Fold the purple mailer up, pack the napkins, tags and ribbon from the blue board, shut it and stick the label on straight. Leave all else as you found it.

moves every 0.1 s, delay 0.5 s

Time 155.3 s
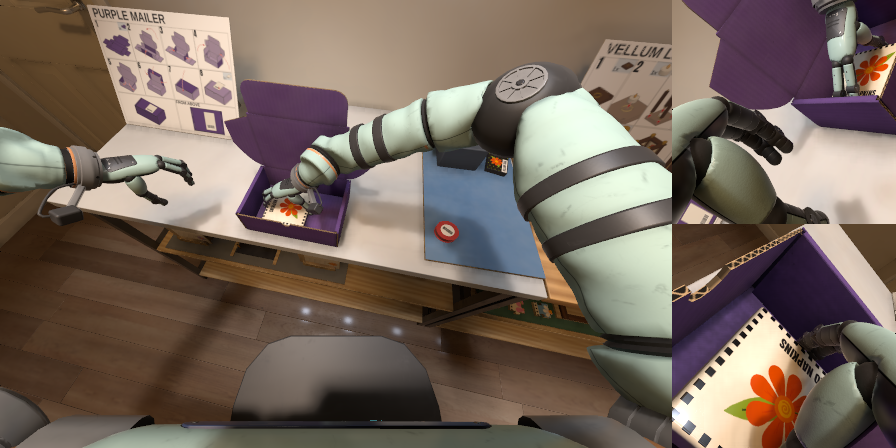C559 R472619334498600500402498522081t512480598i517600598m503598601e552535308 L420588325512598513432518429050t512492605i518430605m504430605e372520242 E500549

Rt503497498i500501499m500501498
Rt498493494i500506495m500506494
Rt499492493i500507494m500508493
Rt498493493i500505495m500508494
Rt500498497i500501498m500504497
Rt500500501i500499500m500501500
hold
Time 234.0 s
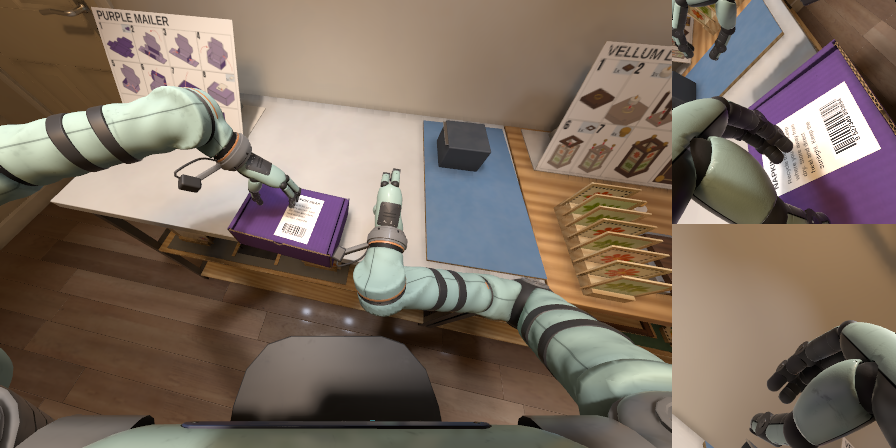C559 R528586326522551583512414549019t513523605i518555605m504555605e588604271 L466591322493600500400493497051t513493605i518429605m505430606e385543281 E500549

L465486504500490498500
L479491502500494499500
L494496500
hold
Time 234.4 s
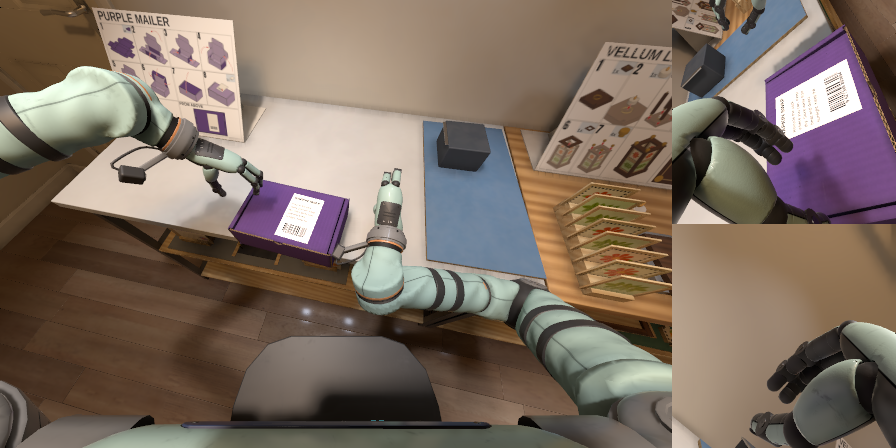C559 R528586326522550584512414549019t513523605i518555605m504555605e588604271 L449585324497600500402498481052t513493605i518429605m503429606e377537268 E500549

hold
L501499499
hold
R502497498t500494500i500506500m500506500 L509502495500504501500
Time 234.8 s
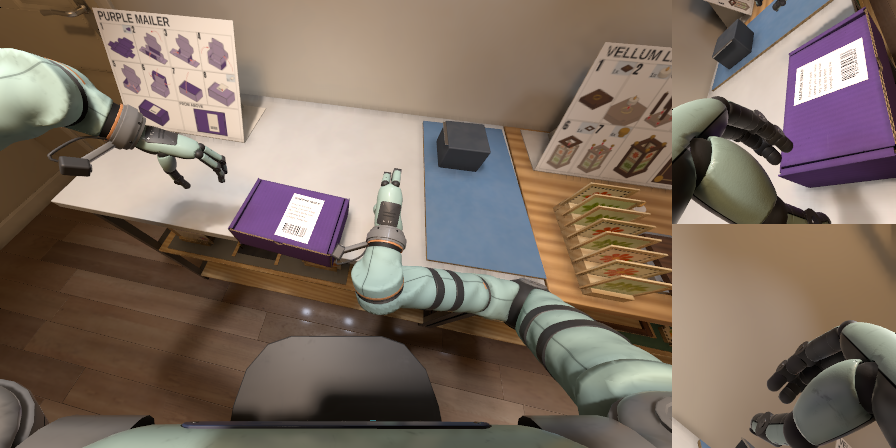C559 R528586326522550584512413549019t513523605i518555605m504555605e588604272 L437581326500600500405500470052t513493605i518429605m503429606e374534261 E500549

R505495498t500489500i500511500m500511500 L523507488500510502500
R507494498t500484499i500516500m500515500 L532510484500513503500e508507519
R507493498t500482500i500518500m500516501 L536510482500515503500
R507492498t500481500i500518500m500519500 L536511481500515503500
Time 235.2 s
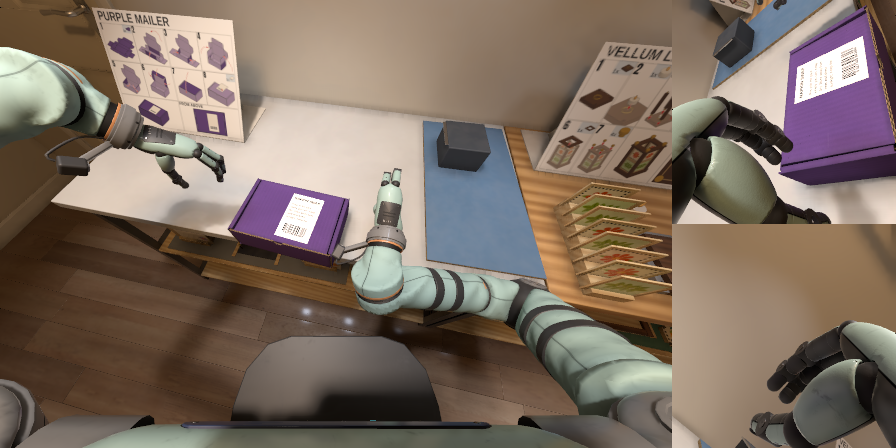C559 R528586326522550584512413549019t513523605i518555605m504555605e588604271 L437581326500600500405500470052t513493605i518429605m503429606e374534261 E500549

R507492497t500482499i500515500m500520500 L535511482499515503500
R506493497t500484497i500518496m500519497 L535512483499513503500
R506493497t500484494i500515494m500516495 L536515484500510502500
R505494498 L532518487500506501500
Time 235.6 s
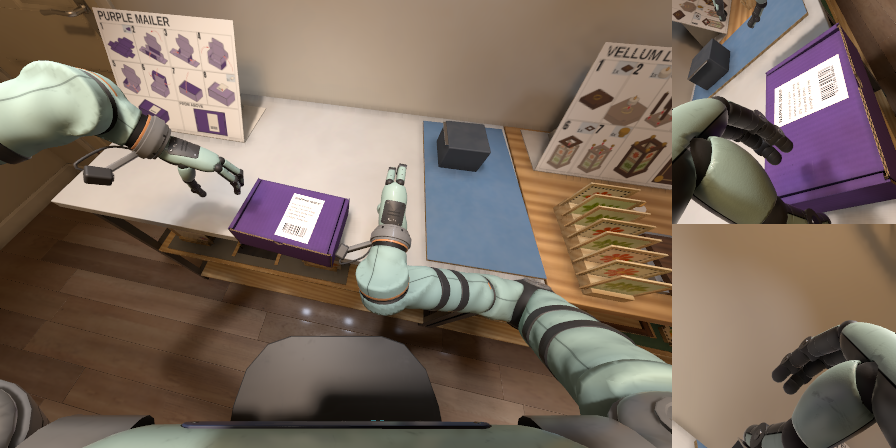C559 R530584325522550584512413549048t513509604i518570605m504569605e589604271 L449585320496600500401496488052t513493605i518429605m503429606e377537268 E500549

Rm500506497 L524520491
R501498499 L514517495
L505510497
L501506498
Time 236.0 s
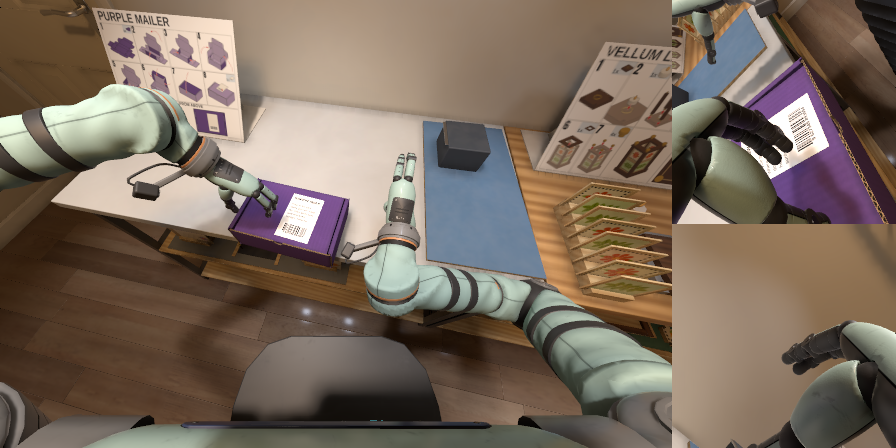C559 R532582325522550584512414549081t513491603i518589604m504590604e591603271 L462591314492600500401492506052t513493605i518429605m503429606e381541276 E500549

L500505499
L500503499
L500502499m500499500
L501502504
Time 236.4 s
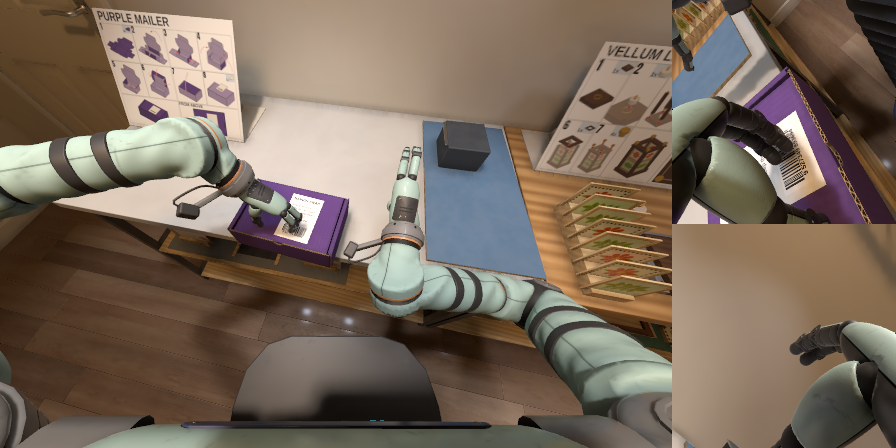C559 R533581325522550584512414549081t513482599i518597600m504598601e591603271 L471600311491600500401491509052t513493605i518429605m503429606e387548283 E500549

L503501513
L505501519m500497501
L506502521i499499500
L506502521501500501500m500497501
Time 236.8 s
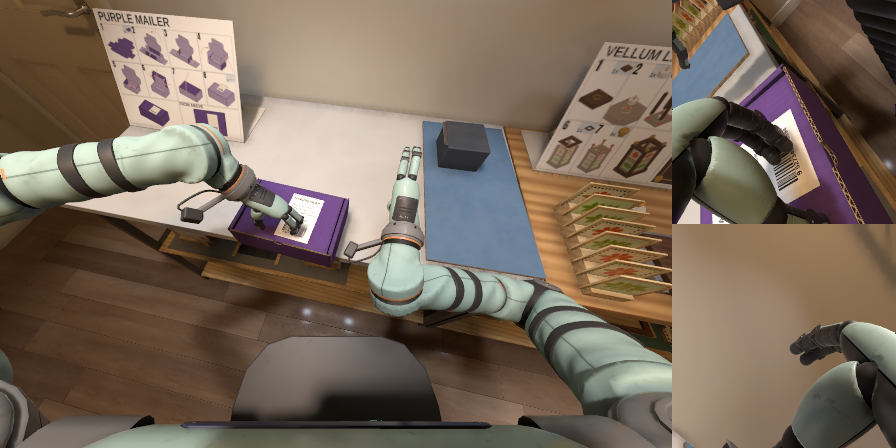C559 R533581325522550584512413549081t513482599i518597600m504598601e591603271 L471601311492600501401492509051t513493605i518429605m503430605e387549284 E500549

L506502520m499496501
L506502521
L506503521i499498500m499495501
L504503516m499496501
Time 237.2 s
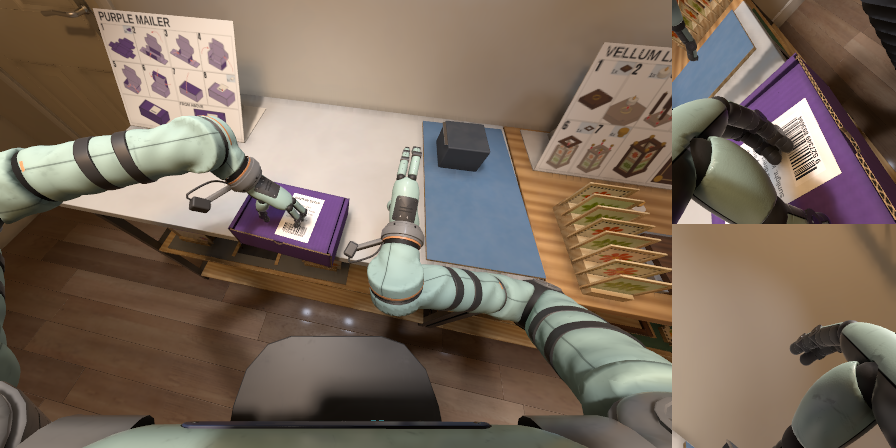C559 R533581325522550584512413549081t513482599i518597600m504598601e592603271 L474601318492600500401492510051t513493605i518429605m504430605e391550288 E500549

L501503508
L496494503
L488479502500497501500
L478470500500494500500i500501500m499500500
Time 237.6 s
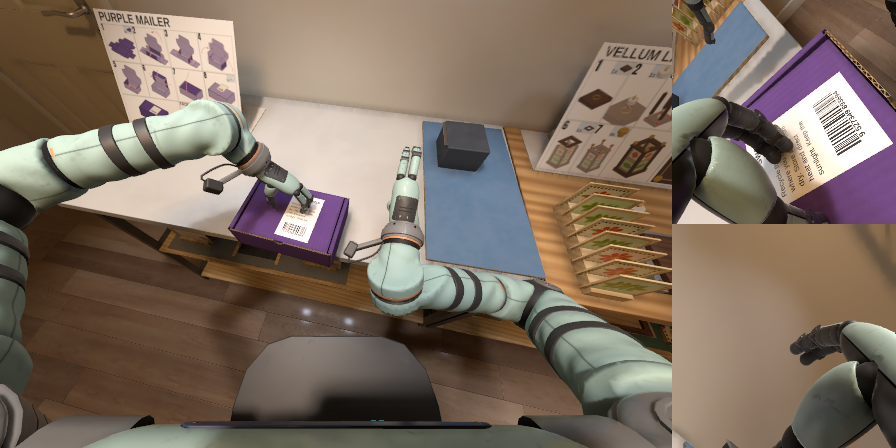C559 R533581325522550584512413549081t513482599i518597600m504598601e592603271 L477601326493600500401493510052t513493605i518429605m504429604e396552292 E500549

L467475496501492499500m500502500
L460481495501491498500m501503499
L458484496500490497500m501502500e474485470
L458486498499489497500
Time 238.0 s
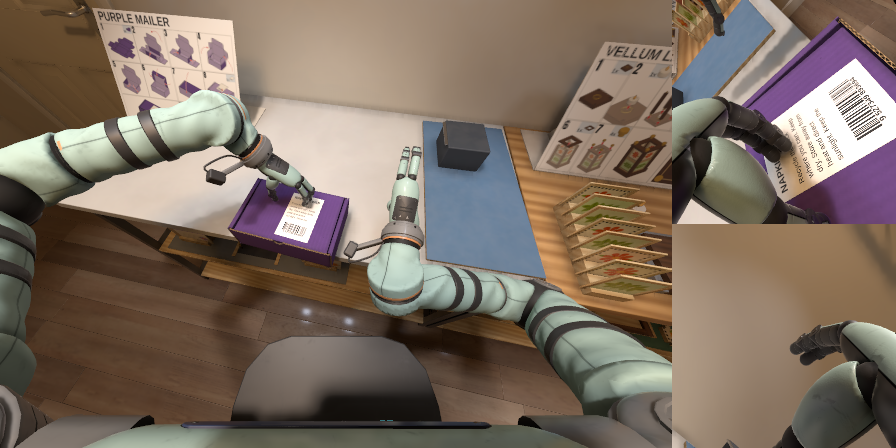C559 R533581325522550584512414549081t513482599i518597600m504598601e591603271 L475599328492600501401492510054t513493605i517427605m503426606e397551292 E500549

L459486498499489498500
L459485497500490498500
L459486496500490498500
L469489497500492498500
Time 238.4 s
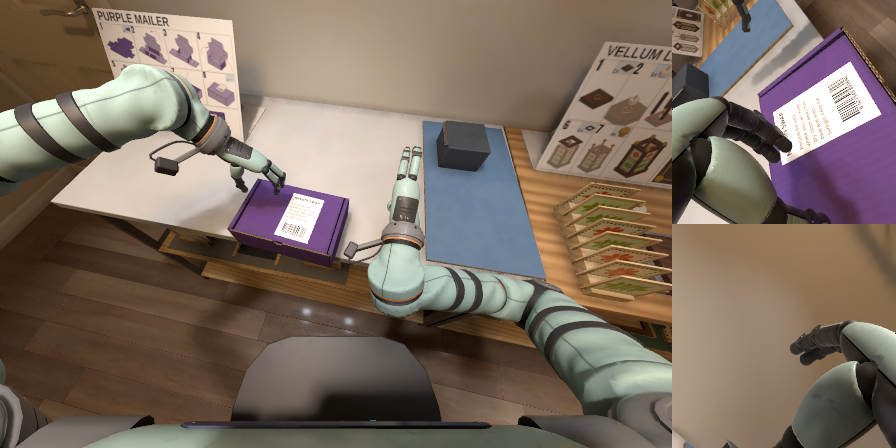C559 R533581324522550584512413548081t513482599i518597600m504598601e592603271 L460589327495600501400495497053t513493605i517428605m503428605e386544283 E500549

L486494498
hold
hold
hold
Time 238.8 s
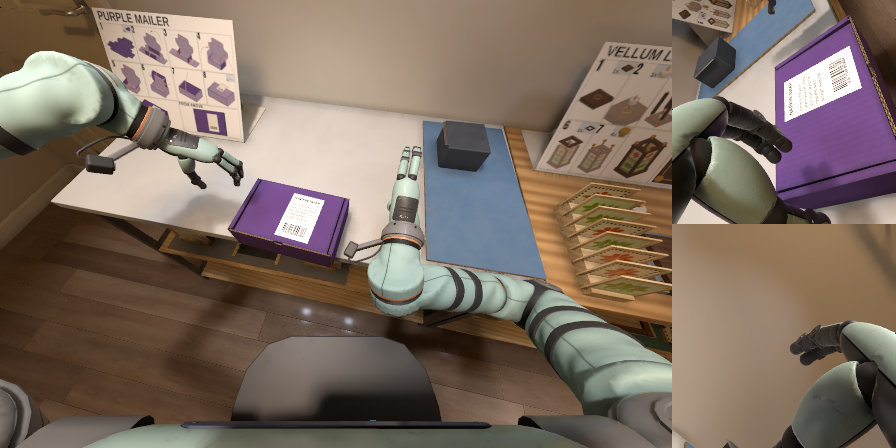C559 R533581325522550584512413549081t513482599i518597600m504598601e592603271 L442583327499600500402499480053t513493605i517428605m504428606e376537268 E500549

hold
hold
R501499498 L502498498
R501499498 L502498499
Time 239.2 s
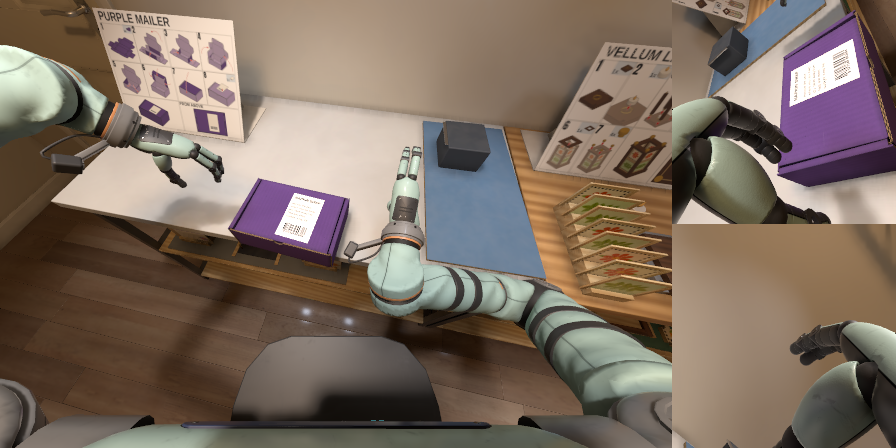C559 R533581325522550584512413549081t513482599i518597600m504598601e592603271 L436581326500600500403500475053t513493605i517428605m504428606e374534261 E500549

hold
hold
hold
L506506484501505501500t500506500i500494500m500494500
